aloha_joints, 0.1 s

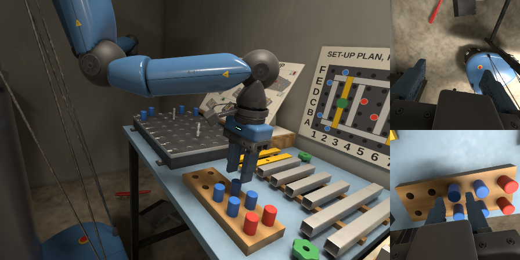R joints 43 7 93 0 -100 -41, 369 -489 86, 0 0 -100, -5 -100 0, 36. L joints 35 13 94 0 -107 -35, 433 464 132, 0 0 -100, 0 -100 0, 94. Torso joints 832. Base. Camera 35 -772 331, 54 77 -34, 83 -55 9
[0.613, 0.225, 1.635, 0.000, -1.860, -0.613, 1.00, 0.759, 0.117, 1.632, 0.001, -1.751, -0.712, 0.38, 0.832, 0.000, 0.000, 0.000]

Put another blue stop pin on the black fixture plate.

[0.613, 0.225, 1.635, 0.000, -1.860, -0.613, 1.00, 0.757, 0.114, 1.625, -0.001, -1.736, -0.706, 0.38, 0.832, 0.000, 0.000, 0.000]
